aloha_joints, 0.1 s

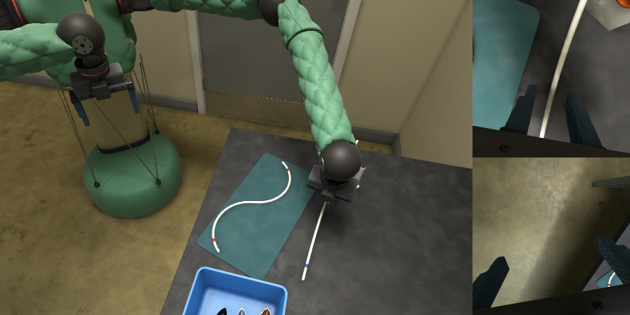R joints 100 28 -84 113 -78 96 -94, 641 29 255, 0 0 -100, 0 100 0, 110. L joints 102 38 -122 59 105 -84 -33, 969 495 51, -13 16 -98, 76 65 0, 36. Torso joints 547. Camera 1338 70 799, -61 26 -75, 40 92 0
[1.781, 0.666, -2.138, 1.030, 1.824, -1.458, -0.577, 0.32, 1.747, 0.490, -1.465, 1.969, -1.361, 1.682, -1.642, 1.00, 0.547]

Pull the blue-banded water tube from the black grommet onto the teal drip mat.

[1.770, 0.669, -2.134, 1.029, 1.820, -1.452, -0.578, 0.00, 1.748, 0.489, -1.465, 1.969, -1.361, 1.682, -1.642, 1.00, 0.547]
